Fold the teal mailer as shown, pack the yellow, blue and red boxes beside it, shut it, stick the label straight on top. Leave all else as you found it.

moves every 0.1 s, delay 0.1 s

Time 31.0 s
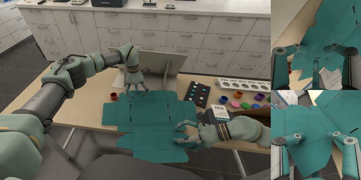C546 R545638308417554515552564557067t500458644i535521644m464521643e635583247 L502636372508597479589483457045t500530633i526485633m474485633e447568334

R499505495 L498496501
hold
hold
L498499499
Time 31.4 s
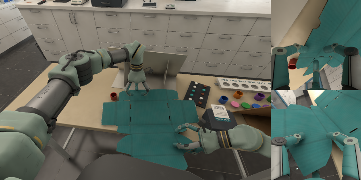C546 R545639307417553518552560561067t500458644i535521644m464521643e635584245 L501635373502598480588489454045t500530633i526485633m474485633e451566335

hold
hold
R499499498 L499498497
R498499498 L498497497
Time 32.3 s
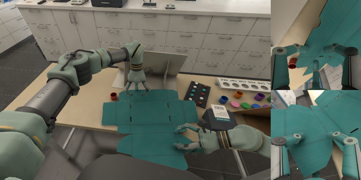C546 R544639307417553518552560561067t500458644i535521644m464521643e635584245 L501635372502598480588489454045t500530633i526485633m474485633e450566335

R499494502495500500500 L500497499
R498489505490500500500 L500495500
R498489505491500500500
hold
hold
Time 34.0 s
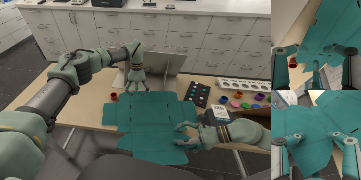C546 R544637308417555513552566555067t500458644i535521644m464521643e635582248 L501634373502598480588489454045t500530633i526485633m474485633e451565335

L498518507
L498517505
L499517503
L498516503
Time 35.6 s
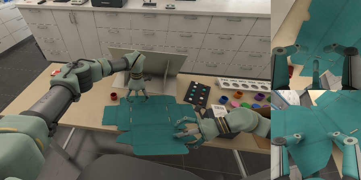C546 R545632312418557501552575540067t500458644i535521644m464521643e633578257 L501646369502598480588489454045t500530633i526485633m474485633e449573333

R532474500
R532474499499501499500
R519475502494504499500e505483498
R503477507488507499500e499485510
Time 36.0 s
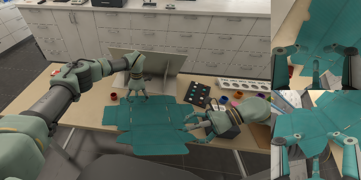C546 R555623313418557500553576537067t500458644i535521644m464521643e636572252 L501646369502598480588489454045t500530633i526485633m474485633e449573333

R489484513484509499500
R484491518483510499500
R481499520483511499500
R479505522482511500500
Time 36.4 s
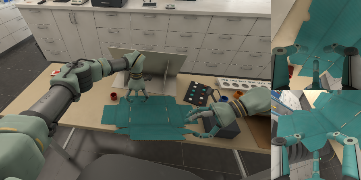C546 R553618318418558498557581515067t500458644i535521644m464521643e633569259 L501646369502598480588488454045t500530633i526485633m474485633e449573333

R478511524482511499500
R477516526483511499500
R476519528483511499500
R475521528483511499500
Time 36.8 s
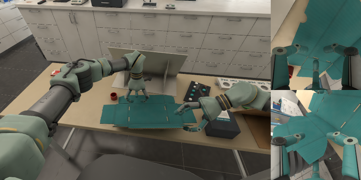C546 R545623327418558496558581489067t500458644i535521644m464521643e626572271 L501646369502598480588489454045t500530633i526485633m474485633e449573333

R475521528483511499500
R475520528483511499500m501499501
R476518527483511499500
R476516524484511499500
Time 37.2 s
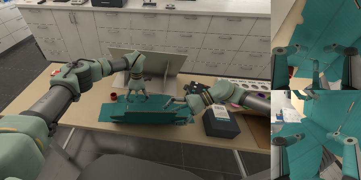C546 R537631338418557494555575464067t500458644i535521644m464521644e615577282 L501646369502598480588489454045t500530633i526485633m474485633e449573333

R477519515489508499500
R478523507
R485523500m502499499
R493518498
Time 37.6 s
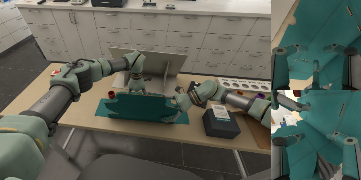C546 R529638343418557493552569450067t500458644i535521644m463521644e607582287 L501646369502598480588488454045t500530633i526485633m474485633e450573333

R499513499m502499499
R500511499
R500509499
R499511498
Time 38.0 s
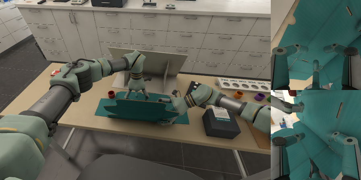C546 R528643343418557494552570451064t500458644i533518643m464520643e606584287 L501646369502598480588489454045t500530633i526485633m474485633e449573333

R498512498i505504501
R497513498i507507502
R496512497i510510503
Ri512512503
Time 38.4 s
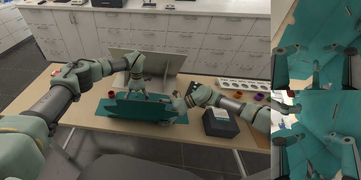C546 R529645345419558496553570451059t500458644i527512641m464520643e605585288 L501646370502598480588489454045t500530633i526485633m474485633e450573334

Ri515514503
Ri517516503m502500500
Ri519518503
Ri520520503m503500500
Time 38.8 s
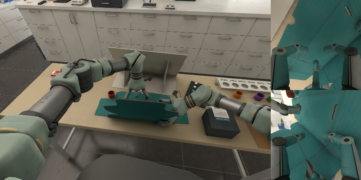C546 R529645345419559496553570452060t500458644i527513641m464521643e606585288 L501646370502598480588489454045t500530633i526485633m474485633e450574334

Ri522521503
Ri523522502 L498500501
Ri524522502
Ri524523501m501498500 L499500502
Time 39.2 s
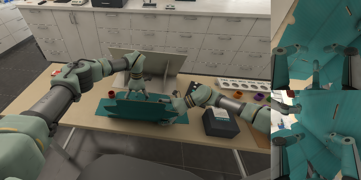C546 R529644345419559496553570452061t500458644i529515643m465522644e606585288 L501646370502598480588489454045t500530633i526485633m474485633e450574334

Ri525524501
Ri526524500
Ri527525499m501497499 L499500500
Ri527525498
Ri528525498 L500502492500502500500
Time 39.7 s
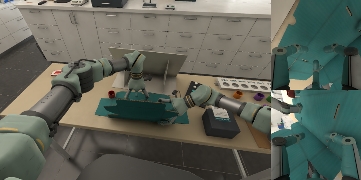C546 R529644345419559496553570452063t500458644i531517644m465522643e606584288 L502646371502598480588489454045t500530633i526485633m474485633e451574334

Ri528525498 L502505480500508501500
Ri528525498m501497500 L503508469500512501500
Ri529525497 L504509467499512501500
Ri530526497 L502510473499509501500
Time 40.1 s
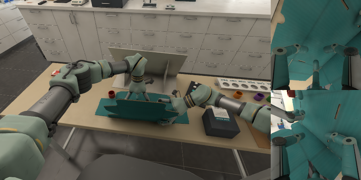C546 R529644345420559497553570452064t500458644i532518644m464521643e606584289 L502648363499598480583490446045t500530633i526485633m474485633e447575334

Rm501497500 L502511481
Ri530526496 L501511490
Ri530526496 L500509496
L500506499
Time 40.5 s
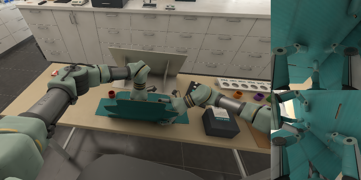C546 R528644345419559496553570452065t500458644i533519644m464520644e606584289 L503652357497598480580490441045t500530633i526485632m474485633e446577334

Ri530526496 L499506500
R500510497497499502500i531526496 L499506499
R501503497499500501500e501499500 Li501500502
R503498494m501499499e506496497
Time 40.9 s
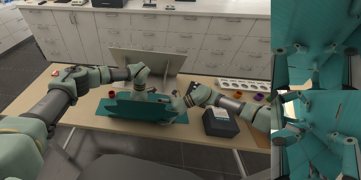C546 R528643345420559496554570453066t500458644i535521644m464519644e606583289 L503652357498598481580490441044t500530633i525485630m474485633e446578334

R505497492499500501500i528524495e508497494 Li502499504
R508498488 Li503498505
R512498484i520520497m500501500 L499503497i504497505
R520496481i515518497 Li505495506
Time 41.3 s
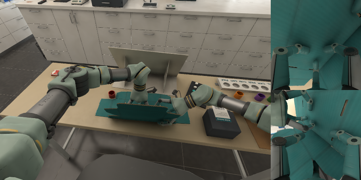C546 R529642341419559496553571454074t500458644i547525643m466520643e610582285 L504653356498598480580490440042t500530633i523489630m474485633e446577332

R531492479i510518498 Li506493506
R542487478i505516499 Li507491507
R548481478i502513499m498499500 Li508490507
R549478478i498510500 Li509489507
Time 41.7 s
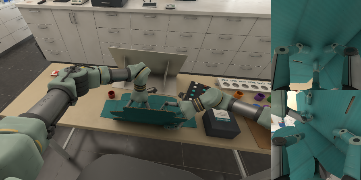C546 R538639334418557496553571454079t500458644i552531644m466521643e620579277 L504652356498598480580490440041t500530633i523490630m474485633e446577332

R543477478499501498500i489493501 Li509489506
R531479479502499499500i485484501 Li510489506
R517481479507496500500i487484500 Li510489506
R505482480512492500500i492490499 Li511488506
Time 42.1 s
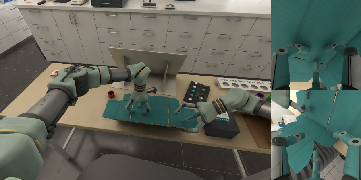C546 R553631327419559497553571454072t500458644i541528644m464520643e628573267 L503652356498598480580490440042t500530633i524487631m474485633e445577333

R499483480515491501500
R497482481517490501500 Li511488506
R496483480517490501500 Li512487506
R496483480517490501500 L496503500
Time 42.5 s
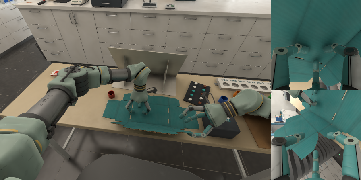C546 R553625320419558499557578474067t500458644i536521643m464520643e633571260 L504652356498598480580490440043t500530633i524487631m474485633e445577333

R495483480517490501500e509493484 L496500500i512487507
R495484480517490501500 L497498497i512488507
R495483480517490501500 L501498492i512489506
R497486484513492501500 L504499487
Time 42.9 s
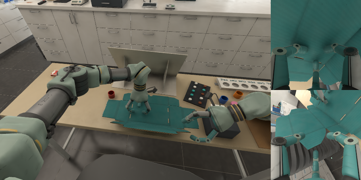C546 R552620313418557502557582499067t500458644i536521643m464520643e637569253 L504651355498598480580490440046t500530633i527482634m474485633e445577333

R498491490508495501500 L506500484i509493504
L507500482i506496503
L508501480i502501502
L507501477i499504501
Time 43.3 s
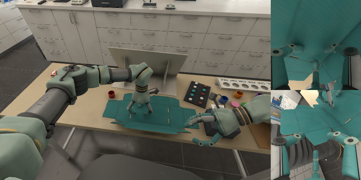C546 R552617310418556502556582510067t500458644i536521643m464520643e638568250 L506650351498598481580490441053t500530633i533473636m474485633e445577333

L502502473i497506500
L498502473i496508500
L496502477i496507499
L496501482i497508499
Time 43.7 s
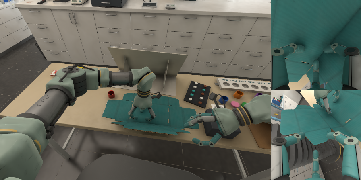C546 R552617309417556502556582510067t500458644i536521643m464520643e638568250 L507650342497598480580490441049t500530633i530479635m474485633e442578332

L497500485i498507498
L497499486i498505498
L497499486t500499500i496502499m505503498
L497499487t500493497i489504495m511506495e497506498
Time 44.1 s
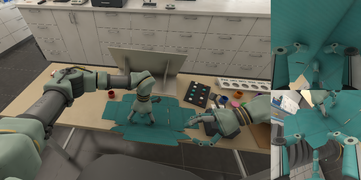C546 R552617309417556502556582510067t500458644i536521643m464520643e638568250 L507651337497598479580490441044t500530633i527487633m474485633e441579332

L497499487t500501500i500498499m499499500
L498498489t500502501
Lt500504502
L498496501t500502501
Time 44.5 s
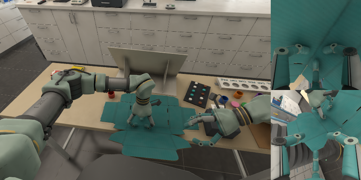C546 R552617309417556502556582510067t500458644i536521643m464520643e638568250 L506651333497598479580490441041t500529632i525486632m476486632e439581331

L496490510t500502501i501499501
L495484517t500501500
L494481521t500499500
L494481521
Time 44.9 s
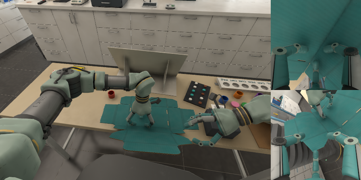C546 R552617309417556502556582510067t500458644i536521643m464520643e638568250 L505647337497598479580490441045t500531633i527485633m474485632e439577332

L494481521
L495484517
L497490510
hold
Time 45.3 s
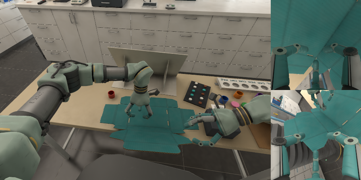C546 R552617309417556502556582510067t500458644i536521643m464520643e638568250 L504641344497598479580490441044t500530633i527485633m474485632e439572333

hold
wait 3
L499498498
hold
hold
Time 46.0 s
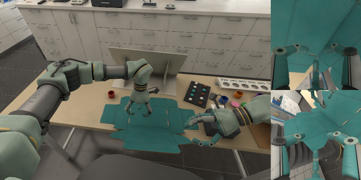C546 R552617309417556502556582510067t500458644i536521643m464520643e638568250 L504641344497598479580490441044t500530633i527485633m474485632e439572333

hold
R502510494501497500500t500503497i496497495m504498495 L498493516500499500500
R505521489503494499500t500508493i490494489m510495489 L497487533499498499500
R505533489503494499500t500511490i493496492m505498495 L497482545498497499500
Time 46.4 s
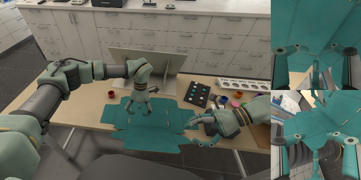C546 R553620308417556500556582513057t500462641i531518638m469517638e638570249 L503639349498598479581489442044t500530633i527485633m474485632e441570334

R503534493502496499500t500509496i495497499m505497499 L497481547
R500525497t500497502i499500498m501499498 L497481547499498499500
Rt500497500i499499498m502499497 L497482544499498499500
R499502499t500499496m501500497 L497487530
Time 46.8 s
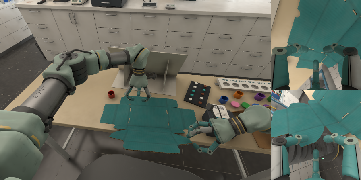C546 R554630306418557498556581516047t500466638i526515634m473515634e637574249 L503633366499597476582487444044t500530633i527485633m474485632e449564335

R497499499t500503496i499499498m501500498
R492499499t500509495i491495495m509495495 L498497502
R485499499t500502499i500501500m500500499
R480499500t500501499i498499499m502498499
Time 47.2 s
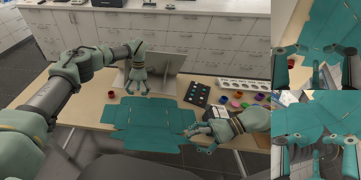C546 R552630306418557498556581516036t500472632i522513631m478513630e636574250 L502631370500597476582487445044t500530633i527485633m474485632e452563335

R480499500t500497501i504503502m496502502
R486499500
hold
hold
